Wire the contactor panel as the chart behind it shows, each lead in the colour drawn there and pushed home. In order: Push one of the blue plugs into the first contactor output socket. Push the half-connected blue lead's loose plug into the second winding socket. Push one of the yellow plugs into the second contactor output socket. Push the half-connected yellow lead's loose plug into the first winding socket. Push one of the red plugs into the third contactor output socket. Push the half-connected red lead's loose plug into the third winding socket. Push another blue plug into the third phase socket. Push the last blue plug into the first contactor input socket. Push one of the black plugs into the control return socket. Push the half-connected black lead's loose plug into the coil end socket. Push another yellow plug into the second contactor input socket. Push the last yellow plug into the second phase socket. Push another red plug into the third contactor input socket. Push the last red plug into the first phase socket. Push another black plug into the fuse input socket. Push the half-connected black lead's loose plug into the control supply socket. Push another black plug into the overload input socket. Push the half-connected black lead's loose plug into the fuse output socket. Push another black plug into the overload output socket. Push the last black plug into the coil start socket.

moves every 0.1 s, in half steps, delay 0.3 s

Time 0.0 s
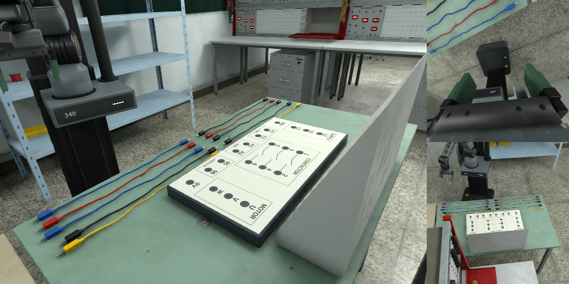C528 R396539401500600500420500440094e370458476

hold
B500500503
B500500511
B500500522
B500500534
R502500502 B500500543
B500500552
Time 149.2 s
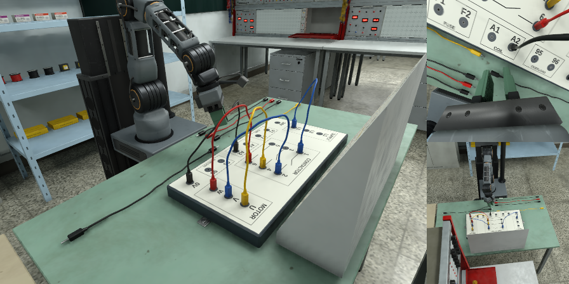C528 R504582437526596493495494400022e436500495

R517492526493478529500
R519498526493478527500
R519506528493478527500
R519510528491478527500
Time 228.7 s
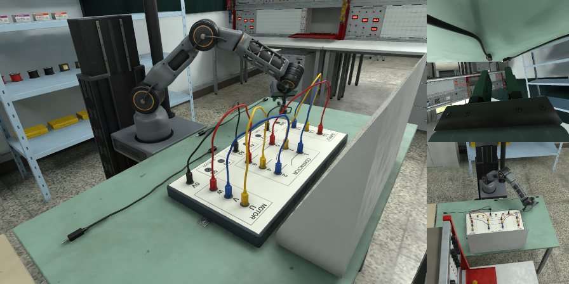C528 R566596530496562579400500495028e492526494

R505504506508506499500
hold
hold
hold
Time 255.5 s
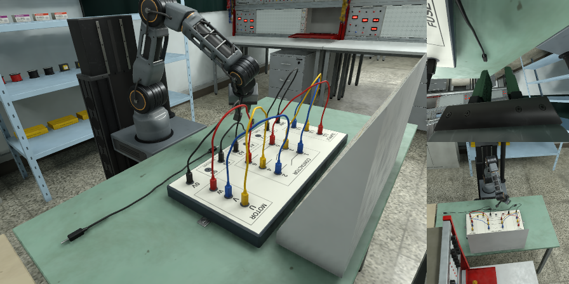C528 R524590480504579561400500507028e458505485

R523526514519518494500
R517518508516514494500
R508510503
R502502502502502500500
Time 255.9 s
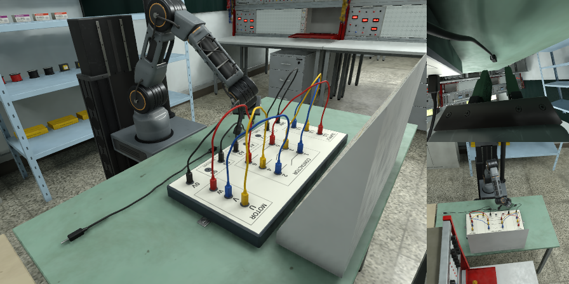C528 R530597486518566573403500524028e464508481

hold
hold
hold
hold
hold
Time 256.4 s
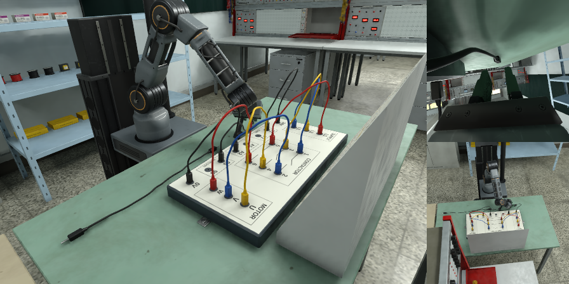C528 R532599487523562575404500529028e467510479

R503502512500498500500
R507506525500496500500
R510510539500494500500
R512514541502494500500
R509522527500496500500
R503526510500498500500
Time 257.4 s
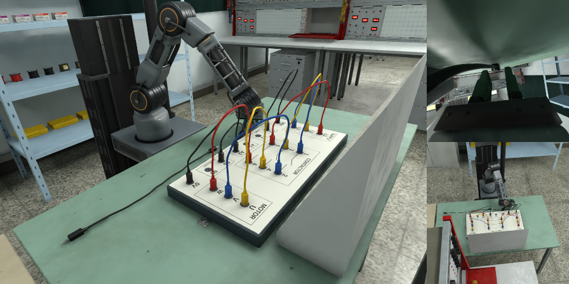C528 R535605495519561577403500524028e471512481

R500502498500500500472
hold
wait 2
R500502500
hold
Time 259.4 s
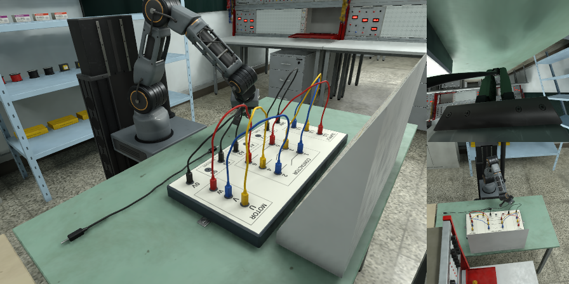C528 R528596491512580558402501519012e459505488

R492488465468482503500
R492488465468482501500
R494490464468482499500
R496492464468482499500
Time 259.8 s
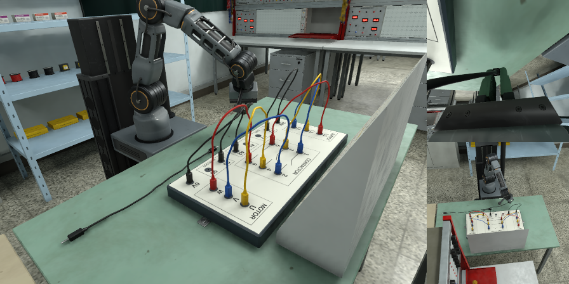C528 R525592484503593536400501507012e454503491

R500492464468482499500
R502492462468482497500
R504494461467482495500
R508496461469482495500
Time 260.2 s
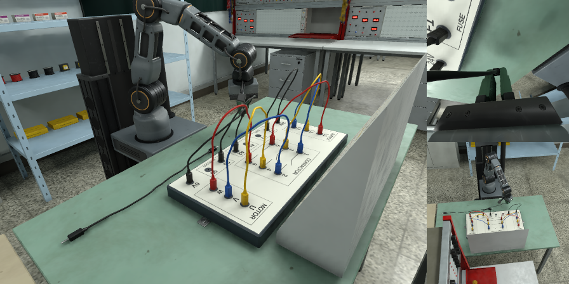C528 R523590476500599513400501493012e451502493

R510496461469480493500
R510496461469480491500
R512496463469482491500
R516496462469482489500
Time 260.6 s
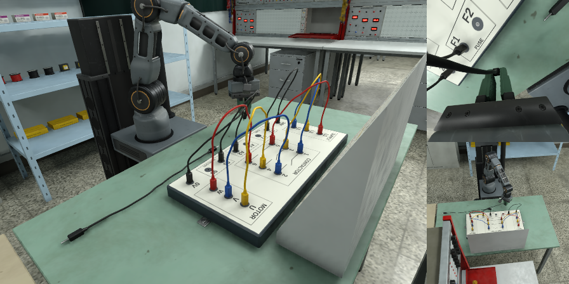C528 R524589469502600491402500480012e449502494

R516498464469482489500
R517498468471482487500
R517500470475484488500
R517502472477486488500
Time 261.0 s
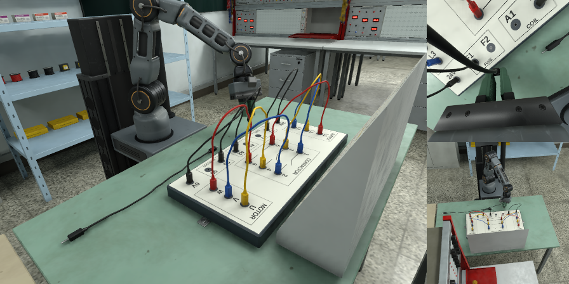C528 R527588460511594469406500466012e448501494

R514504478481488490500
R511506487487490493500
R505504493494496497500
hold
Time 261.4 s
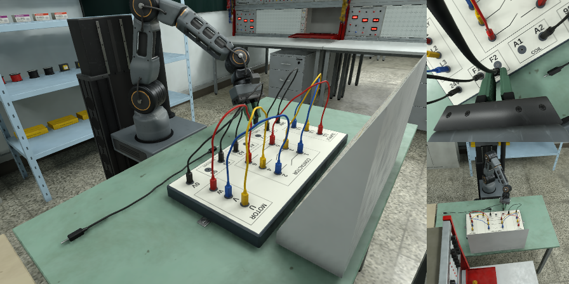C528 R531588452526583451412500453012e448501494

hold
hold
hold
hold
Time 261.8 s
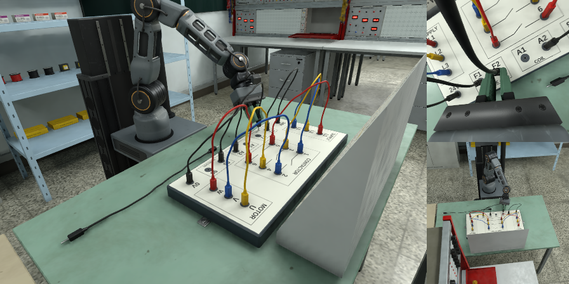C528 R533589450531579447414500450012e449501494

hold
R500510500
R500520500
R500522500
R498518500
R498516500
R500512500
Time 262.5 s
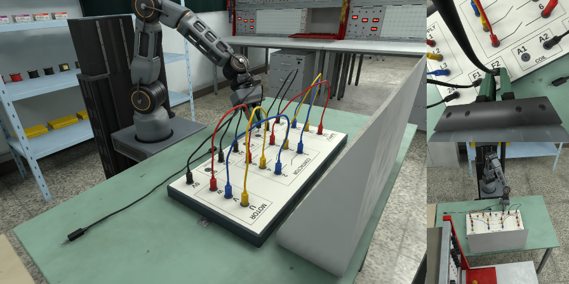C528 R533591450531579447414500450012e450502494

R500508500
hold
hold
R500518500
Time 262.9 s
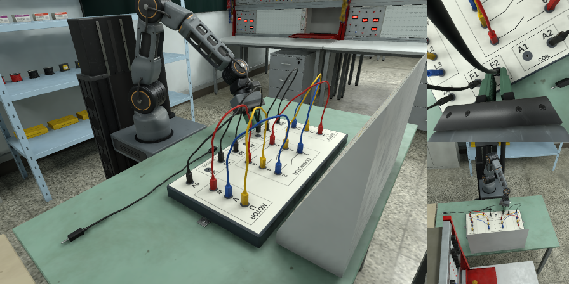C528 R533594450531579447414500450012e452502493

R500532500
R500538500
R500540500
R500536500
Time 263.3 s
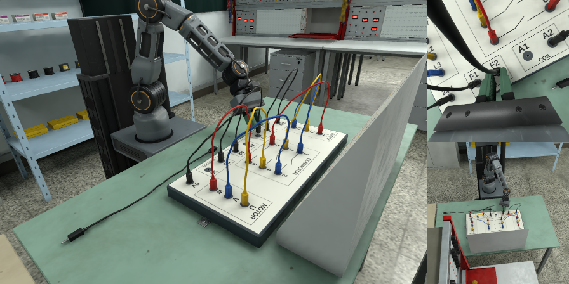C528 R533595450531578446414500450012e453502493

hold
R500516502507498505500
R500500502
R500494500
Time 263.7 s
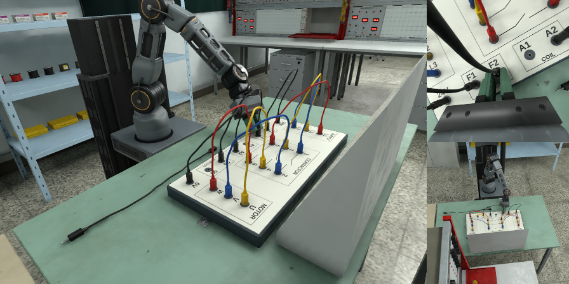C528 R533598450533577444413501450013e455503493

R500490500
hold
hold
R498500500500500500500
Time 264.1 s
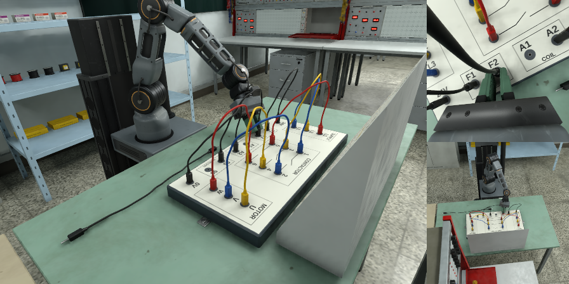C528 R533598450531579447414500449012e455503493

hold
hold
hold
R500500500
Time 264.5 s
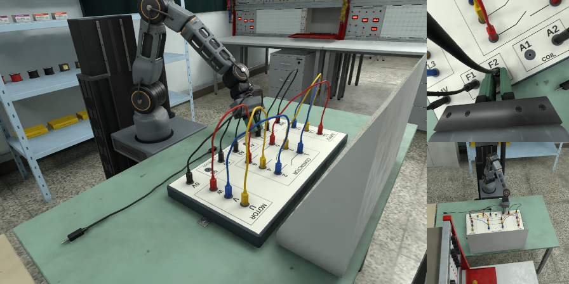C528 R533598450531579448414500449012e455503493

hold
hold
hold
R500500500500500500510
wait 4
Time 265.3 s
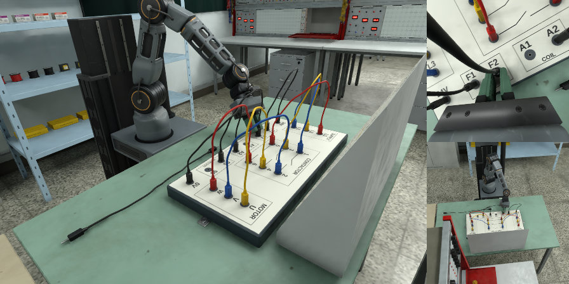C528 R533598450531579448414500449012e455503493

R498494504
R495482509498500498500
R489474515502504500500
R484470520509508505500
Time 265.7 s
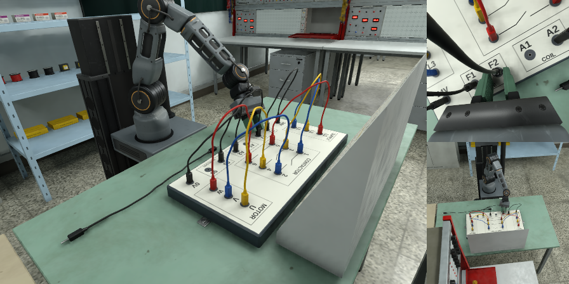C528 R533598450531579447414500449022e455503493

R480468518513512509500
R475466515519516510500
R473466511523518510500
R470466505525522510500
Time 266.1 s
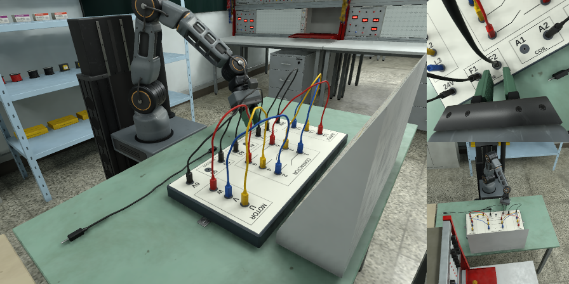C528 R530592454527582449412500453022e450502494

R470466501527524509500
R468466497529524509500
R465468493529524509500
R465470489529524507500
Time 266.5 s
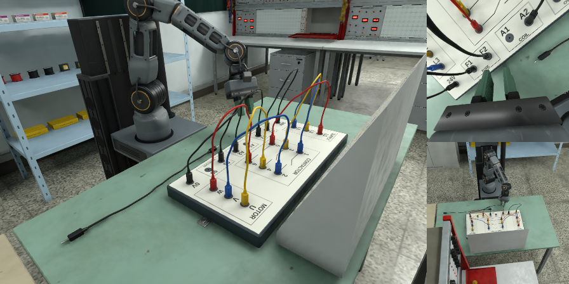C528 R525585456516590460406500465022e444500495

R465476487529524505500
R464480485528522503500
R462486484528522503500
R460494482528524503500
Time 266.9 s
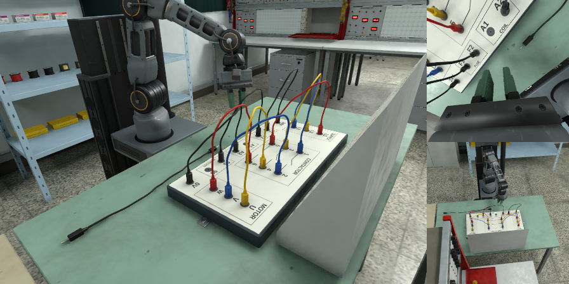C528 R516577454503598482401501485022e441500495

R460502482528524501500
R460508482530524499500
R460514482530522497500
R462518480528522495500
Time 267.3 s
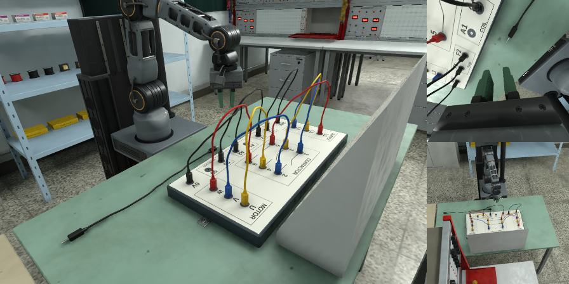C528 R509575451500600501400500500022e440500494

R464522480528522495500
R466526481530522495500
R470528479529522493500
R472530479527522491500
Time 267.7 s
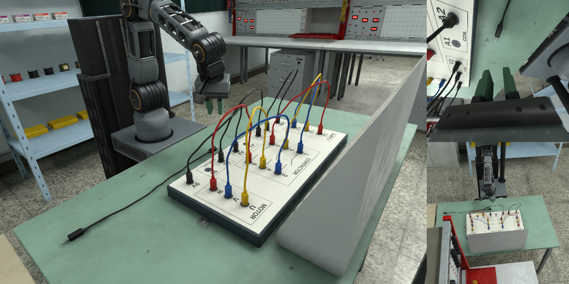C528 R499578446506597526402501520022e440500492

R474532479527522489500
R478532478527522487500
R481532476527522487500
R486532477529520487500
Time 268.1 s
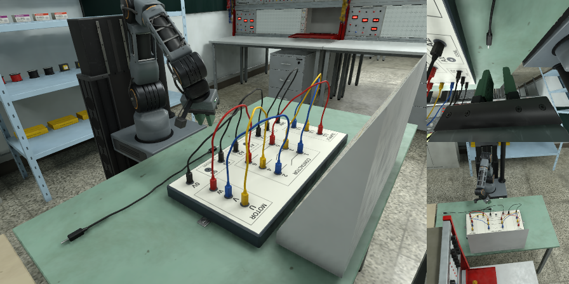C528 R492584441518588544407501536022e443501485

R490532477529518485500
R494530479526518483500
R498526480524518481500
R500524482522518484500
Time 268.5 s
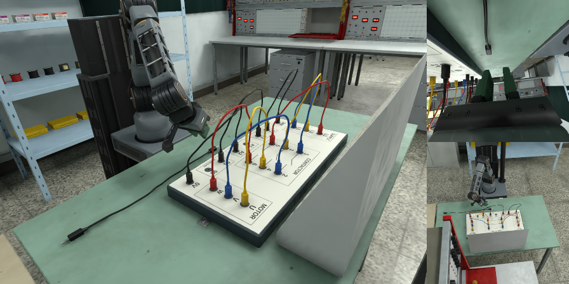C528 R488591436535574558414500551022e444505473

R501520486519514486500
R501514494515510486500
R502508498509506491500
R502504498
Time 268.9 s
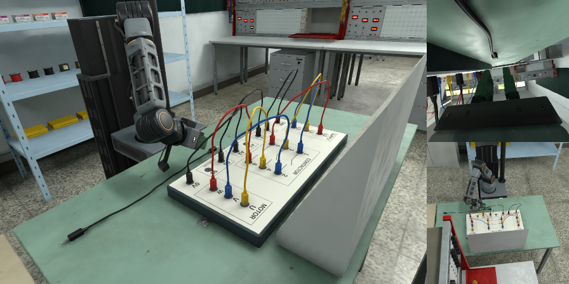C528 R488597432551556565422500562022e444510461

hold
R500500500
hold
hold
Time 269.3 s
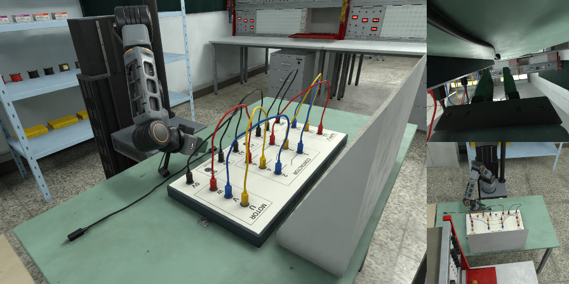C528 R488599431557550566424501565022e444513456

hold
R509502513
R521504526
R532506539
R536510543
R525520532
